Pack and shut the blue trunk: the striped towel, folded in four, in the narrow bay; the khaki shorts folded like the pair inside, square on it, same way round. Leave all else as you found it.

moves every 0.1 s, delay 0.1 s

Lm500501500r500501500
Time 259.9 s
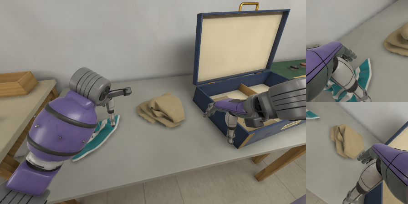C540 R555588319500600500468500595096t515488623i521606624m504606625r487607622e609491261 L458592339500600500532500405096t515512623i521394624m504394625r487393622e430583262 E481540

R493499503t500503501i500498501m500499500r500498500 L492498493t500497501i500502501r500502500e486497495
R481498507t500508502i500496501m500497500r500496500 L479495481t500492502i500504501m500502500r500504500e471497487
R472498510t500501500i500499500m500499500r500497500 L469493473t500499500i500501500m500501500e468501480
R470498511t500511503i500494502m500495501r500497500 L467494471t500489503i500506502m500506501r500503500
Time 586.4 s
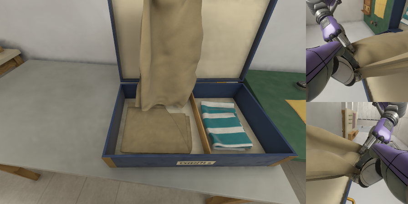C548 R526508355486552584401493488003t516542623i522559625m504560624r487555622e603520278 L496508355514552584401507512001t516459622i520443624m504442625r487446622e406508283 E500548

hold
hold
hold
hold
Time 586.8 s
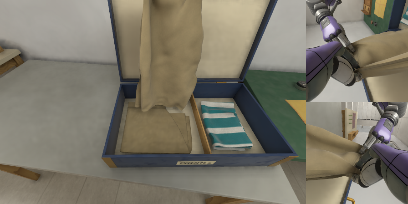C548 R526508355486552584401493488003t516542623i522559625m504560624r487555622e603520278 L496508355514552584401507512001t516459622i520443624m504442625r487446622e406508283 E500548

hold
hold
hold
hold
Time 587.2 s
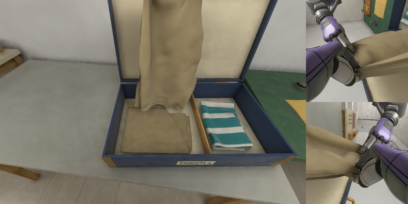C548 R526508355486552584401493488003t516542623i522559625m504560624r487555622e603520278 L496508355514552584401507512001t516459622i520443624m504442625r487446622e406508283 E500548

R501505499498500500500 L501505499498500500500
R502511498496500500500 L501511498496500500500e500500500
R502514497495500500500 L502514497495500500500e499502500
R501513496495500500500 L502512496496500500500e499502500
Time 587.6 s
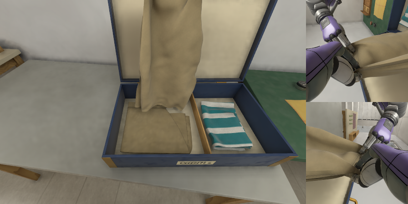C548 R526510355486555583401492489003t516542623i522559625m504560624r487555622e603521277 L496510355514555582401507512001t516459622i520443624m504442625r487446622e407508283 E500548

R500511493495500500500 L501511494495500500500
R500509491495500500500 L499509491495500500500
R500508489495500500500 L499508489495500500500
R500507489495500500500 L499507489495500500500
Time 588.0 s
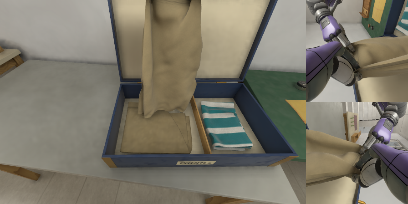C548 R526515352486561578401491489003t516542623i522559625m504560624r487555622e604522276 L497516352514561578401508511001t516459622i520443624m504442625r487446622e406509283 E500548

R500507489494500500500 L500507489495500500500
R499508489494499500500 L500507489495500500500
R499508489495500500500 L499508489494500500500
R499507489495500500500 L499508489494500500500
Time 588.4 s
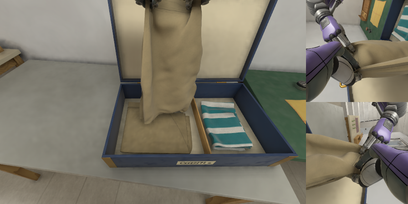C548 R526519347486567573401490490003t516542623i522559625m504560624r487555622e606523275 L496519347514566574401509510001t516459622i520443624m504442625r487446622e404509282 E500548

R499507489494500500500 L499508488495500500500
R499508488494500500500 L499508488494500500500
R498509488494500500500 L498508488494500500500
R498508488494500500500 L498508488494500500500
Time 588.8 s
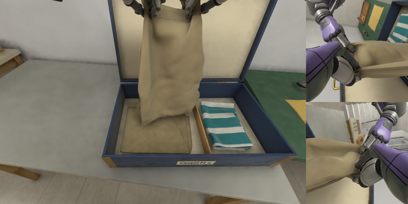C548 R525523341486573567401489491003t516542623i522559625m504560624r487555622e607524273 L496524341514573567401510510001t516459622i520443624m504442625r487446622e402511281 E500548

R498508488494500500500 L498508488494500500500e495498495
R499508487494500500500 L499508488494500500500
R499509487494499500500e503498496 L499508488494500500500
R499508489495499500500 L498507489495500500500
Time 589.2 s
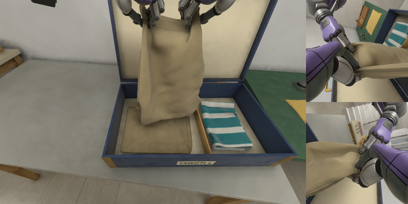C548 R525527335486579560401489492003t516542623i522559625m504560624r487555622e608524272 L495527335514579560401511509001t516459622i520443624m504442625r487446622e401510280 E500548

R499505493497500500500 L498505493497500500500
hold
hold
hold
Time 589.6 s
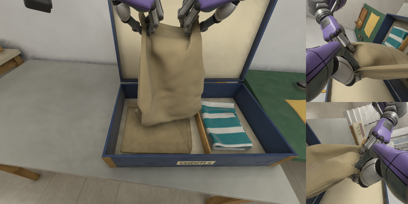C548 R524529333486581557401488492003t516542623i522559625m504560624r487555622e609524271 L495529333514581557401511508001t516459622i520443624m504442625r487446622e400511279 E500548

hold
hold
R498504495497500500500 L499504494497500500500
R497509489494500500500 L497509489494500500500
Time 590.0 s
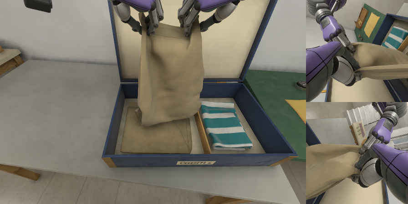C548 R524529333486581557401488492003t516542623i522559625m504560624r487555622e609524271 L495529333514581557401511508001t516459622i520443624m504442625r487446622e400511279 E500548

R497511487493500499500 L496511487493500500500
R497510488493500500500 L497510488493499500500
R496511487493500500500 L497511487493500500500
R497511487494500500500 L496511487494500500500
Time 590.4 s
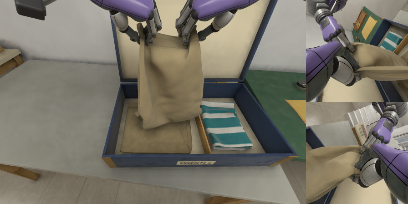C548 R523534327486587548401488493003t516542623i522559625m504560624r487555622e609525271 L493535327514587548401512507001t516459622i520443624m504442625r487446622e398513278 E500548

R497511488494500500500 L496510488494500500500
R497511488493500500500 L497511488493500500500
R497511488493500500500 L497511488493500500500
R496511487493500500500 L496511487493500500500
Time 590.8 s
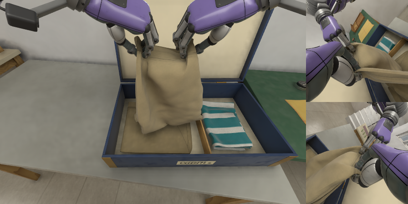C548 R522539322486590541401487495003t516542623i522559625m504560624r487555622e610526270 L492539322514590541401513506001t516459622i520443624m504442625r487446622e396515277 E500548

R496511487493500500500 L496510487493500500500
R497511488494499500500 L497511488493500500500
R497511489494499500500 L497511489494500500500
R497510489494500500500 L497510489495500500500
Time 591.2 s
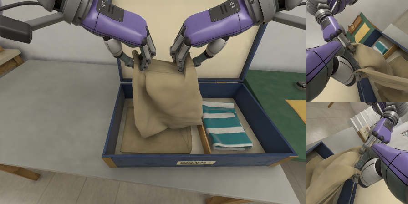C548 R520545315486594531401487495003t516542623i522559625m504560624r487555622e610528270 L490545315514594530401513504001t516459622i520443624m504442625r487446622e394518275 E500548

R497510488494500500500 L497510489495500500500e497501496
R498510489495500500500e502500497 L498510489494500500500e497500496
R498511490495500500500 L498510489494500500500
R498510490495500500500 L498510489495500500500
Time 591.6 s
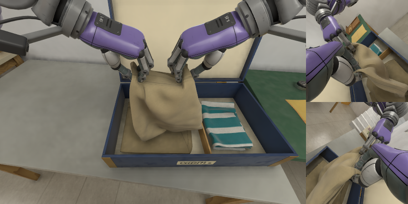C548 R519549311486596524401486497003t516542623i522559625m504560624r487555622e611528269 L489548311514596524401514503001t516459622i520443624m504442625r487446622e392518273 E500548

R498511489494500500500 L497511490495500500500
R498510489494500500500 L497511490494500500500
R497511489495500500500 L497510489494500500500
R497511489495500500500 L498510489495500500500
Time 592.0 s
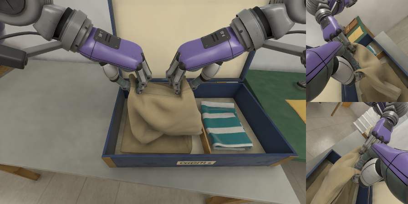C548 R518553306486598516401486498003t516542623i522559625m504560624r487555622e611530269 L488553306514598516401514502001t516459622i520443624m504442625r487446622e391520272 E500548

R498510490495500500500 L498510490495500500500
R498510490495500500500 L497510490495500500500
R498511489494500500500 L497511489495500500500
R498510490495500500500 L498510490495500500500
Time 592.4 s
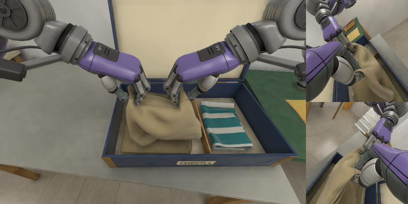C548 R517558301486599509401486499003t516542623i522559625m504560624r487555622e612532268 L487558301514599509401514501001t516459622i520443624m504442625r487446622e389523271 E500548

R498506494497500500500 L499506494496500500500
hold
hold
hold
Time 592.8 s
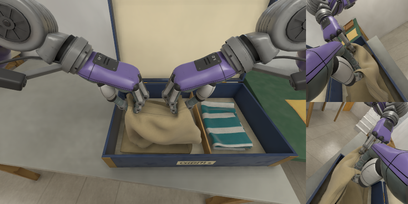C548 R516561298486599504401486500003t516542623i522559625m504560624r487555622e612533268 L487561298514599503401514501001t516459622i520443624m504442625r487446622e389524270 E500548

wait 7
R500499499 L499499500
R496495499 L495495499
R491491499 L491491498
R489489498 L489489498
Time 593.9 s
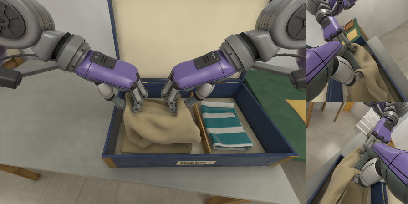C548 R514559298486599504401486500003t516542623i522559625m504560624r487555622e610532270 L484559297514599503401514501001t516459622i520443624m504442625r487446622e387524268 E500548

R490488498 L489488499
R490488498 L490488499
R490489499 L490488498
R489489499e493490508 L489488499
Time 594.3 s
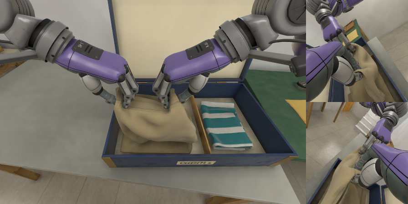C548 R510554297486599504401486500003t516542623i522559625m504560624r487555622e607529274 L480554297514599503401514501001t516459622i520443624m504442625r487446622e385523265 E500548

R490488498 L490489499
R492488498 L492489498
R494489499 L494488498
R495488499 L495488499i500508498
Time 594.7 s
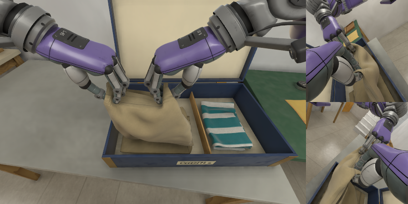C548 R506550296486599504401486500003t516542623i522559625m504560624r487555622e605527276 L477550296514599503401514501001t516459622i520443624m504442625r487446622e384523262 E500548

R495488498 L495488499
R495489498 L495488498m500504498e499494496
R495489498 L495489498t501488496i500508497r500501499e498493495
R496488498 L495488499
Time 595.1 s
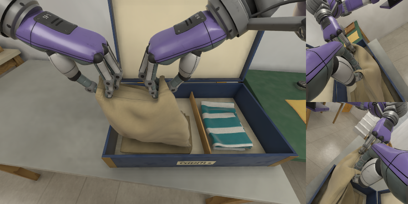C548 R504545296486599504401486500003t516542623i522559625m504560624r487555622e603524278 L474544296514599503401514501001t516459623i520443625m504443625r487447622e383520261 E500548

R496489499 L496489499
R497494499 L497494499i500509497m500505498
R499497500
L500499500
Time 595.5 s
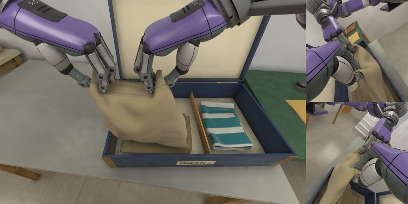C548 R503541295486599504401486500003t516542623i522559625m504560624r487555622e601522280 L473541295514599503401514501001t516459623i521443625m504443625r487447621e383520260 E500548

Lr500501500
hold
Lt501487495
hold
